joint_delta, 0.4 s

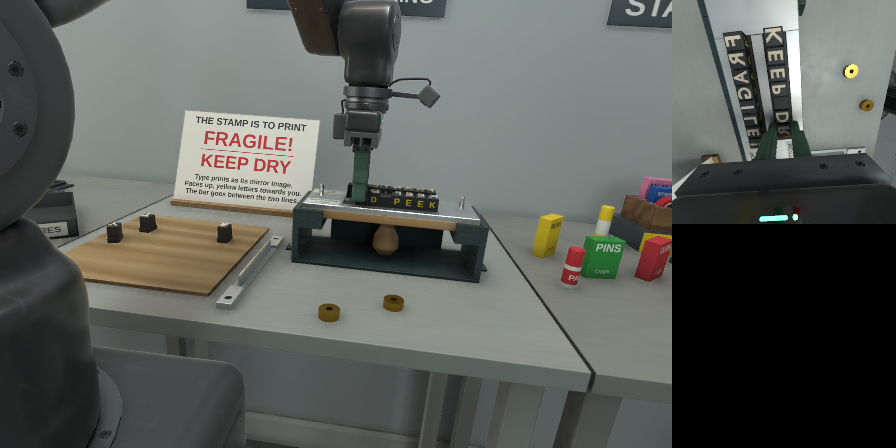R joints 14 43 86 0 52 78, 535 -190 107, 0 0 -100, -100 4 0, 18. Torso joints 468. Base. Camera -85 -207 251, 95 8 -31, 10 -99 6

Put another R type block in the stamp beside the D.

R501503500501497498515
